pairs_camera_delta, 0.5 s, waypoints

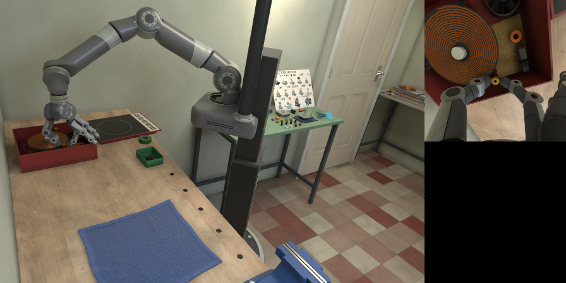R -597 1 1265, -12 88 46, 97 2 22, 19, tips 0 -22 176, 30 126 155, 0 21 178, -30 126 155. Base. Camera 1615, 12 -88 -46

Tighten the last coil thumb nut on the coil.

position x=+1 y=+1 z=+1 rotation rx=+0.0 ry=+0.3 rz=-0.1 grip=-19 thumb thumb_x=+0 thumb_y=+11 thumb_z=-3 index index_x=+0 index_y=+0 index_z=+0 middle middle_x=+0 middle_y=-11 middle_z=-3 ring ring_x=+0 ring_y=+0 ring_z=+0 | base forward=+0 left=+0 turn_left=+0.0
